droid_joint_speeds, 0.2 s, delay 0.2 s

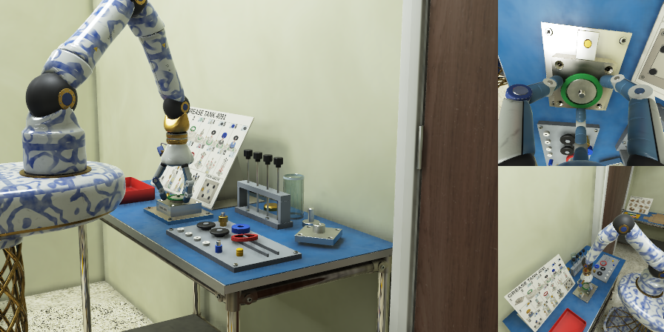R joints -23 40 -2 117 4 23 41, 437 149 48, 0 0 -100, 92 -40 0, 64, tips 0 -39 147, 35 20 147, -35 20 147. Torso joints 581. Base. Camera -327 -1491 472, 51 84 -19, 85 -52 0

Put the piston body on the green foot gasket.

[0.65, -0.16, 0.15, 0.09, -0.22, 0.05, -0.82, 0.48, 0.000, -0.011, 0.000, 0.006, 0.004, 0.000, 0.000, 0.000, 0.000, 0.000, 0.000, 0.000, 0.00]
